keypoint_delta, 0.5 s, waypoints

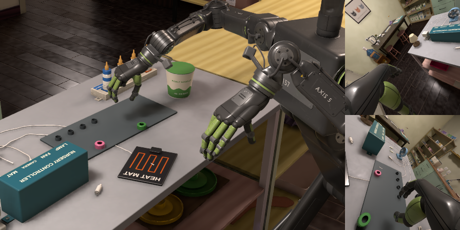R -127 875 1691, -17 99 2, -90 -15 -40, 43, tips 15 18 124, 24 76 125, 6 76 126, -10 40 66, -22 40 59. L 147 654 1060, 0 100 0, 90 0 43, 96, tips 15 12 123, 21 -106 124, 4 -106 125, -13 -107 122, -28 -104 102. Base. Camera 1840, 2 48 88, 100 -4 0

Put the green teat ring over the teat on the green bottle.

R525495477525497506523509489t500500500i500501500m500501500r500500499l500500500 L500500500501499500501499500 B500500500
